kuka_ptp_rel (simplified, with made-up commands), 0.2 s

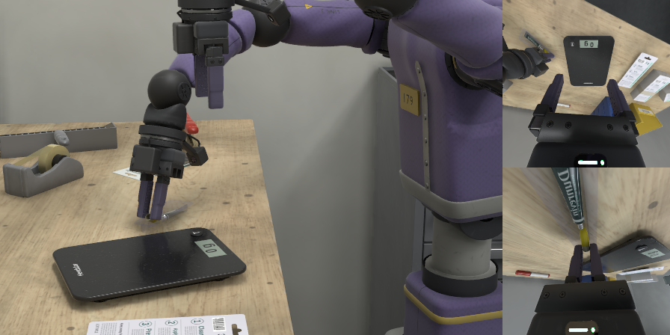R joints 104 8 -131 57 -51 42 163, 505 -19 31, 25 29 -92, -76 65 0, 11. L joints 124 20 -109 60 118 -97 37, 440 106 225, 0 0 -100, 0 100 0, 68. Torso joints 377. Camera 654 1112 427, -25 -93 -28, -97 26 -1

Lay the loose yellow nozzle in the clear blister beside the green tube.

R: PTP_REL {A1 -0.22, A2 -0.04, A3 0.19, A4 -0.58, A5 0.14, A6 0.38, A7 -0.44}
R: GRIP(24.2)
